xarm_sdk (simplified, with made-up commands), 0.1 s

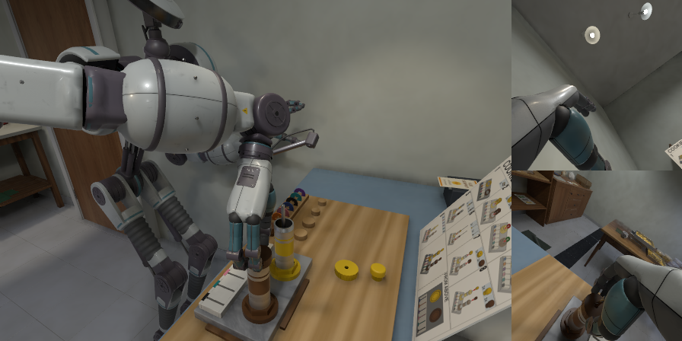R 647 -317 188, 1 0 -100, 12 -99 0, 44, tips 21 25 153, 34 89 155, 9 89 154. L 478 314 249, 100 -1 -2, -2 9 -100, 119, tips 21 14 152, 30 -130 154, 6 -130 154. Base. Camera 876 -690 543, -47 79 -40, 87 49 -5
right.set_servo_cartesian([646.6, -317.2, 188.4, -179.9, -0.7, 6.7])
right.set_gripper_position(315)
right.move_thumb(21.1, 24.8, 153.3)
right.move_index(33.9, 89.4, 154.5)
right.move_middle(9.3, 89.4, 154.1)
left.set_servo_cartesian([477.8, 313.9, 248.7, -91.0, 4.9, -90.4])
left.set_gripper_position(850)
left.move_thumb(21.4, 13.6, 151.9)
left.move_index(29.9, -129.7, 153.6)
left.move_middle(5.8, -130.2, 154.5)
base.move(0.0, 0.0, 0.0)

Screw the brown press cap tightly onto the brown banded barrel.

right.set_servo_cartesian([646.1, -318.0, 188.4, -180.7, -0.2, 5.7])
right.set_gripper_position(211)
right.move_thumb(22.1, 39.3, 150.4)
right.move_index(32.8, 82.7, 153.7)
right.move_middle(9.1, 82.5, 152.3)
left.set_servo_cartesian([477.0, 313.0, 248.9, -90.9, 5.0, -90.5])
left.move_thumb(21.4, 13.5, 151.9)
left.move_index(29.9, -129.6, 153.6)
left.move_middle(5.8, -130.1, 154.5)
base.move(0.1, 0.0, 0.0)
